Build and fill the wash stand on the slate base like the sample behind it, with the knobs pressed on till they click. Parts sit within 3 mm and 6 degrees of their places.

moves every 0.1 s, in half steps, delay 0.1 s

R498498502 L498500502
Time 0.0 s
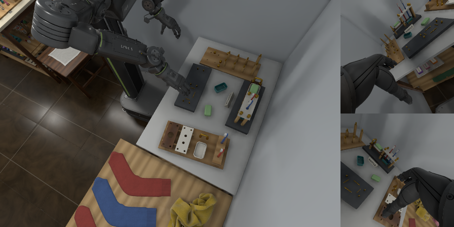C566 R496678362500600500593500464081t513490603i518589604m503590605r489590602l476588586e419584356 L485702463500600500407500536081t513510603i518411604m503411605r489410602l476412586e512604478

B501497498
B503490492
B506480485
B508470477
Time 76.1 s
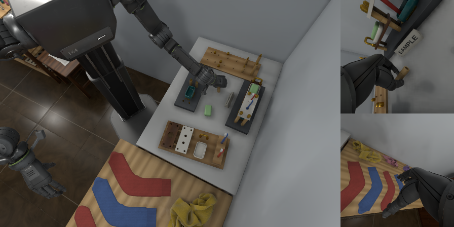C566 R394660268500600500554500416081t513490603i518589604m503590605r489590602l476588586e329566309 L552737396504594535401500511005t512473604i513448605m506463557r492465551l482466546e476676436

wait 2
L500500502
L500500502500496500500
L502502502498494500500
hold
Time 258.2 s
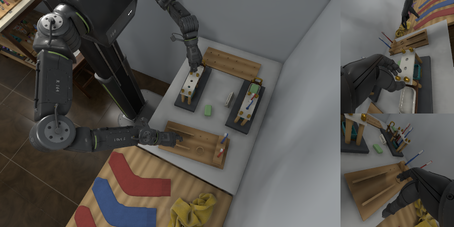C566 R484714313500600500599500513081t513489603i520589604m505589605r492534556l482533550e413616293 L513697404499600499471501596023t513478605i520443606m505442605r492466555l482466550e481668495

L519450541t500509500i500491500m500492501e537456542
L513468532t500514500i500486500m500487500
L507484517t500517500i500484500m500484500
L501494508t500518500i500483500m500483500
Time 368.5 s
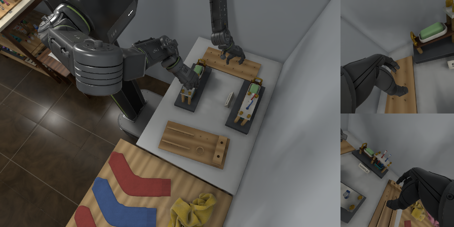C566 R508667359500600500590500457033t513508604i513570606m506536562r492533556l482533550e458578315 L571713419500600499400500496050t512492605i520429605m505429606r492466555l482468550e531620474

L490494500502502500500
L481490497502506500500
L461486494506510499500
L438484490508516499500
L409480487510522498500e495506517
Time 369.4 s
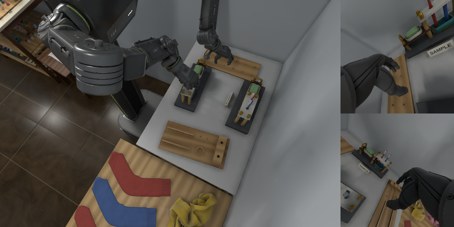C566 R508667359500600499590500457033t513508604i513570606m506536562r492533556l482533550e458577315 L552709416503600508401502513050t512492605i520429605m505429606r492466555l482468550e530620477

L375484480516534499500
L388488482514530500500e504508461
L406494485512524500500e508492440
L436502490508516501500e508486440
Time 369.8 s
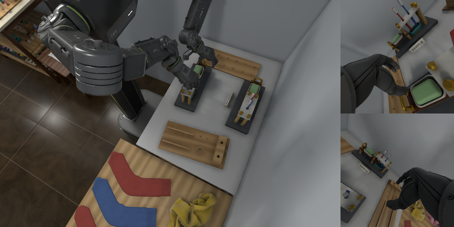C566 R508667358500600500590500457033t513508604i513570606m506536562r492533556l482533550e458577315 L532706413506599516406501533050t512492605i520429605m505429606r492466555l482468550e531621473

L463508496506510499500e507488454
L482510499
L492508501
L496506501
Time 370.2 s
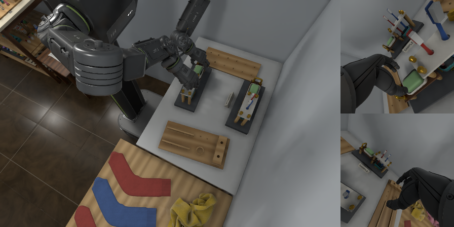C566 R508667358500600500590500457033t513508604i513570606m506536562r492533556l482533550e458577315 L523707412508598519408500540050t512492605i520429605m505429606r492466555l482468550e532619465

hold
hold
hold
L496510503
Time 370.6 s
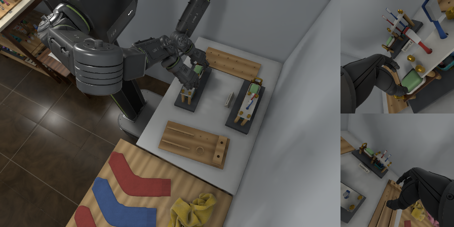C566 R508667359500600499590500457033t513508604i513570606m506536562r492533556l482533550e458577315 L523708412508598519408500540050t512492605i520429605m505429606r492466555l482468550e532620464

L494520503
L494530503500502502500
L496534503
L498532502
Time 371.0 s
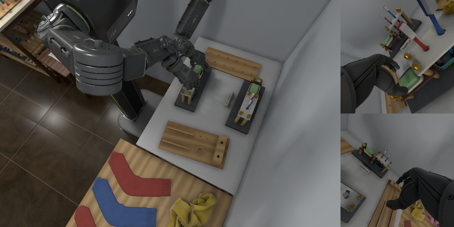C566 R508667358500600500590500457033t513508604i513570606m506536562r492533556l482533550e458577315 L523711412508598519409499541050t512492605i520429605m505429606r492466555l482468550e531622464

L498528502
L498520500
L498514500
L498508500
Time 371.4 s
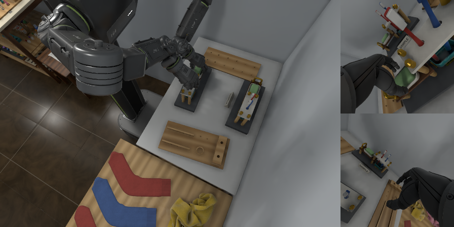C566 R508667358500600500590500457033t513508604i513570606m506536562r492533556l482533550e458577315 L523716413507598519409499541050t512492605i520429605m505429606r492466555l482468550e530625463

Le501500492
hold
L498500500
hold
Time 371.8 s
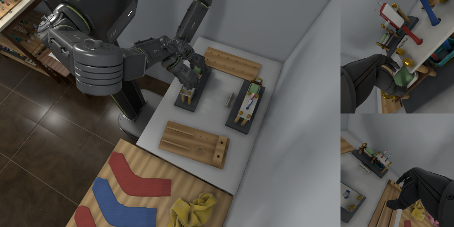C566 R508667358500600500590500457033t513508604i513570606m506536562r492533556l482533550e458578315 L523717413508598519409499541050t512492605i520429605m505429606r492466555l482468550e530626463

hold
Lt500495500i500505500m500505500
hold
Li500505500m500505500
Lt500496500i500505500m500506500
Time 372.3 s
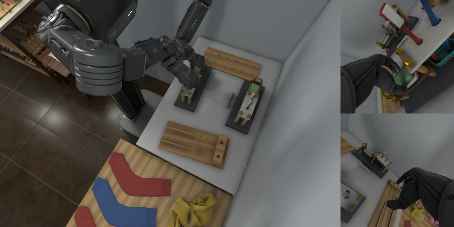C566 R508667358500600500590500457033t513508604i513570606m506536562r492533556l482533550e458577315 L523717413508598519409499541042t513488605i520434605m505434606r492466555l482468550e530626462

Lt500496500i500505500m500506500
Lt500496500i500499500m500506500
Lt500500499i501500500m500501500
Lt500495499i500502500m500502499r500500499
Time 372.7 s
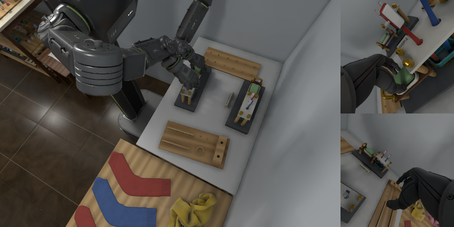C566 R508667358500600500590500457033t513508604i513570606m506536562r492533556l482533550e458578315 L523717413508598519409499541036t513486605i520436605m505439606r492466555l482468550e530626462

Lt500494499i500504499m500503498r500500497l500499498
Lm500504499l501500498
Lt500495500i500503500l501500498
Lr500500498l500500498
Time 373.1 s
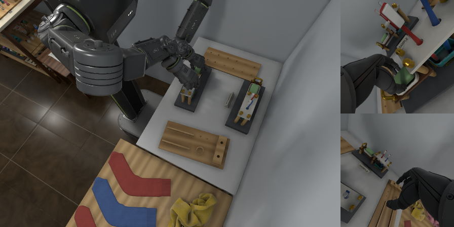C566 R508667358500600500590500457033t513508604i513570606m506536562r492533556l482533550e458578315 L523717413508598519409499541034t513485604i520437605m505439606r492466553l483467548e530626462

R496498501 Lm500504499r500500498
Lr500500498
hold
Lr499499499l500499499
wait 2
L498496502
hold
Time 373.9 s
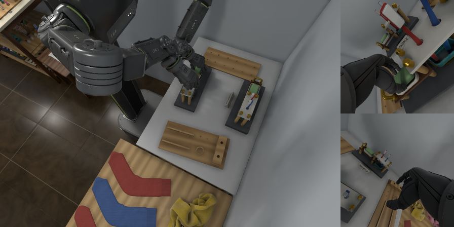C566 R508667358500600500590500457033t513508604i513570606m506536562r492533556l482533550e458577315 L523717413508598519409499541034t513485605i520437605m505439606r491465550l482466545e530626462

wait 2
Lt499496499m500503499
Lt500499500i500501500m500501500
Lt500501500i500499500m500499500
Lt500501500i500498500m500499500
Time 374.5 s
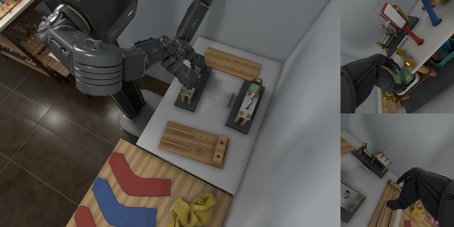C566 R508667358500600500590500457033t513508604i513570606m506536562r492533556l482533550e458577315 L523717413508598519409499541035t513485605i520437606m505438606r491465550l482466545e530625463

Lt500502500i500498500m500498500
Lt500503500i500497500m500497500
Lt500505500i500494500m500493500r500500501l500500501
Lt500505500r500500502l500501502
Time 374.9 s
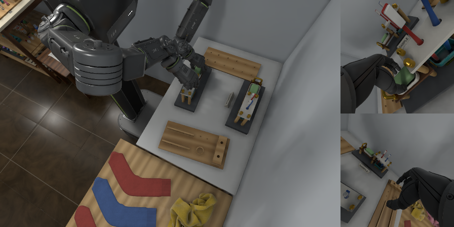C566 R508667358500600500590500457033t513508604i513570606m506536562r492533556l482533550e458577315 L523717413508598519409499541039t513487605i520435606m505436606r491465550l482466545e530625463

Lt500503500l501501503
Lr500500502l501501503
hold
Lr500500502
Ll500500501
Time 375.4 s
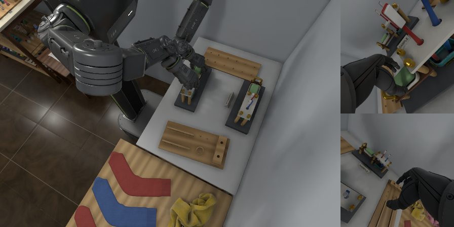C566 R508667358500600500590500457033t513508604i513570606m506536562r492533556l482533550e458577315 L523717413508598519409499541049t513492605i520430606m505430606r491465553l482467549e530625463

hold
Lr500500501
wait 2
L496488501r500501501
L496476501
L498458502
L501442506e509460515
